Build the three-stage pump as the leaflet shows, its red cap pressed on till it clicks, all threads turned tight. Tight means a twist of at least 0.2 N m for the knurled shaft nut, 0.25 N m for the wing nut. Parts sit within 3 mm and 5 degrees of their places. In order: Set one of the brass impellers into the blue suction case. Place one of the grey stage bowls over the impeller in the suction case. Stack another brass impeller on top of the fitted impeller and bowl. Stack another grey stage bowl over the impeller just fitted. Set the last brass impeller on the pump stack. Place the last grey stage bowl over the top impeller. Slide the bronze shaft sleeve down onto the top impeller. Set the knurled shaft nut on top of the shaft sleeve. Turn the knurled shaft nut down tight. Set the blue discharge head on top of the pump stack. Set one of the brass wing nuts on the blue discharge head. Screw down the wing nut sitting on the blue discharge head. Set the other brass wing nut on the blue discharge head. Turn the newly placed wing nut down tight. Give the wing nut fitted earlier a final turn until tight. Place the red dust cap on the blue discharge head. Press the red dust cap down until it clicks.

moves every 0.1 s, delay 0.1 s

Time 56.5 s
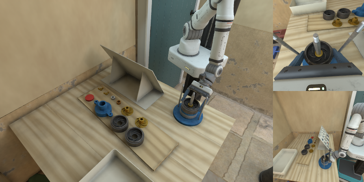C542 R568675412446566447430500571096e597547474

hold
hold
R500500499500500500500
hold
hold
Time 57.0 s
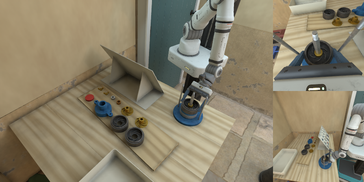C542 R569675413446566447430500571095e598548473

R500501499500500500510
R500501499500500500507
hold
hold
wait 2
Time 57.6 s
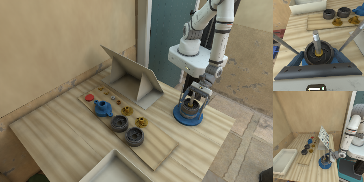C542 R568676412446566447430500571102e598548472

R502495504
R507485509500501500500
R508470514500505500500
R505457517500510500500
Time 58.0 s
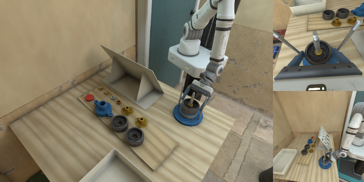C542 R570672415446566448431500572102e598546475

R496451515500514500500
R485452510500517499500
R473458502500519499500
R462467495501519500500
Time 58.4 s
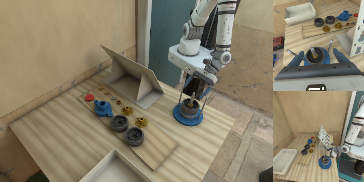C542 R567653419437566459446501584102e599535490

R454478490501518500500
R449488486500516500500
R448498483500514500460
R448507481500513501460
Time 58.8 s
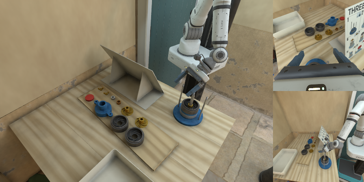C542 R549645415429566476468500595102e592534491

R450515480500512501460
R452522481500511501460
R455528483500510500463
R458533485499510500500
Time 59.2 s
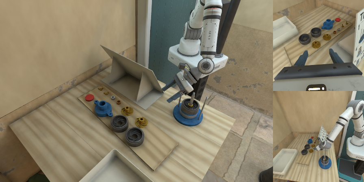C542 R529652408426566488484499599070e583543479

R459536486499511501500
R460537488500511501500
R460537488500512500500
R461537488500513500500
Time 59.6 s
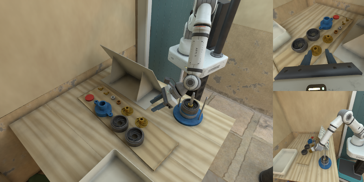C542 R512666402425566500499499600046e574557466

R467533489499513500500
R478526490500511500500
R488515494500508500500
R496506497
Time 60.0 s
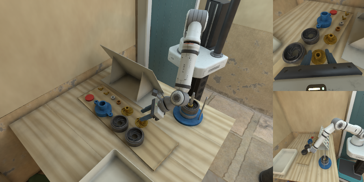C542 R501678398426566512516499599046e565574457

hold
R500499500
hold
hold
hold
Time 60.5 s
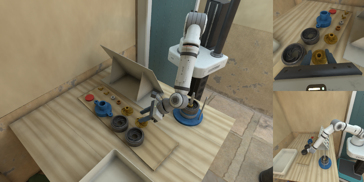C542 R500679398426566514518500598046e564577455

R500506500
R500512500500499500500
R500516501
R500514501
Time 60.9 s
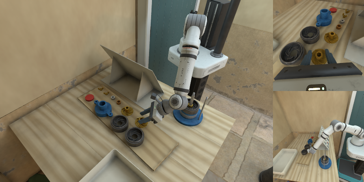C542 R500682398426566513517500599046e564579455

R500509501500499500500
hold
hold
R500499500499500500460
R500500500499500500460
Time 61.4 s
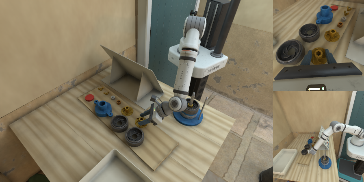C542 R500685398426566512516500599046e564581454

R500500500500500500460
R500499500500500500460
R500499500500500500466
hold
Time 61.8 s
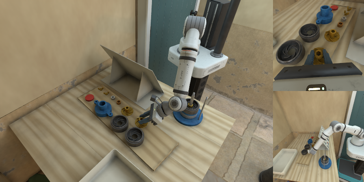C542 R500685398426566512516500599027e564580454

hold
hold
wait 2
R509490502500495501500
R519479504500490501500
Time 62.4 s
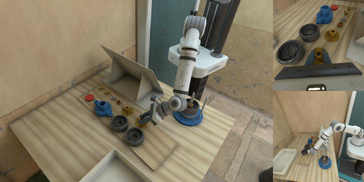C542 R500685398426566512516500599026e564580454

R531465506500485500500
R536457508500483500500
R538454508500482500500
R540454508500482500500
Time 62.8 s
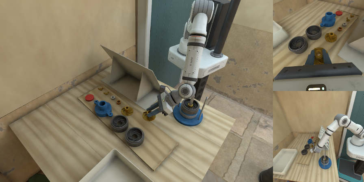C542 R512672400425566496495500600026e570565461

R542456508500482500500
R543458509500482500500
R546463510501482500500
R549466510501482500500
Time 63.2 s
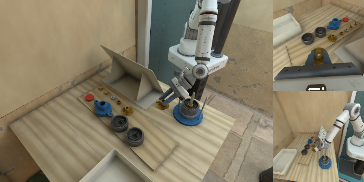C542 R529655403428566477470501595026e580547475

R553471510500483500500
R554474511500484500500
R555478514500485500500
R555481517500486500500
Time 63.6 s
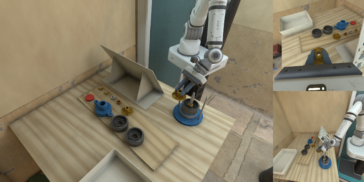C542 R550643408435566461448500586026e589535490

R554486522500487500500
R551491525500488500500
R541495523500491500500
R530497518500494500500
